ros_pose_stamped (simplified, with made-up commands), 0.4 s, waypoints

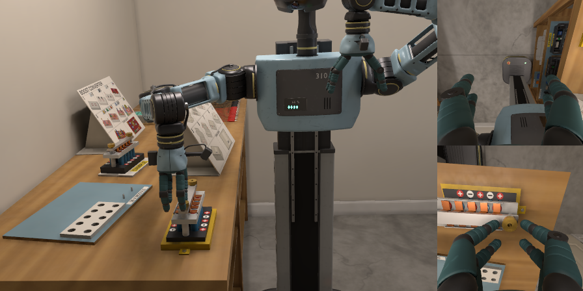R 550 -346 975, 0 0 -100, 100 8 0, 32, tips 19 -25 131, 19 24 131, -19 24 131, -19 -23 131. L 308 102 1187, 0 0 -100, 0 -100 0, 112, tips 19 66 131, 19 -66 131, -19 -66 131, -19 66 131. Base. Camera 1532 -133 1390, -96 -10 -28, -9 99 -5
right_pose: {position: {x: 0.5501, y: -0.3461, z: 0.9747}, orientation: {x: 0.677, y: 0.736, z: 0.001, w: 0.002}}
right_gripper: {position: 0.0323}
right_thumb: {thumb_x: 0.0185, thumb_y: -0.0245, thumb_z: 0.1312}
right_index: {index_x: 0.0186, index_y: 0.0239, index_z: 0.1311}
right_middle: {middle_x: -0.0186, middle_y: 0.0238, middle_z: 0.1308}
right_ring: {ring_x: -0.0186, ring_y: -0.0234, ring_z: 0.1309}
left_pose: {position: {x: 0.3080, y: 0.1016, z: 1.1870}, orientation: {x: -1.000, y: 0.000, z: 0.001, w: 0.001}}
left_gripper: {position: 0.1117}
left_thumb: {thumb_x: 0.0186, thumb_y: 0.0661, thumb_z: 0.1310}
left_index: {index_x: 0.0186, index_y: -0.0661, index_z: 0.1310}
left_middle: {middle_x: -0.0186, middle_y: -0.0661, middle_z: 0.1310}
left_ring: {ring_x: -0.0186, ring_y: 0.0661, ring_z: 0.1310}
base: {forward: 0.0000, left: 0.0000, turn_left: 0.000}

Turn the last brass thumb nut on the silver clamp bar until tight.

right_pose: {position: {x: 0.5499, y: -0.3460, z: 0.9739}, orientation: {x: 0.676, y: 0.737, z: 0.001, w: 0.000}}
right_gripper: {position: 0.0231}
right_thumb: {thumb_x: 0.0185, thumb_y: -0.0195, thumb_z: 0.1312}
right_index: {index_x: 0.0186, index_y: 0.0189, index_z: 0.1311}
right_middle: {middle_x: -0.0186, middle_y: 0.0198, middle_z: 0.1308}
right_ring: {ring_x: -0.0186, ring_y: -0.0184, ring_z: 0.1309}
left_pose: {position: {x: 0.3080, y: 0.1016, z: 1.1870}, orientation: {x: -1.000, y: 0.000, z: 0.002, w: 0.001}}
base: {forward: 0.0001, left: 0.0000, turn_left: 0.000}
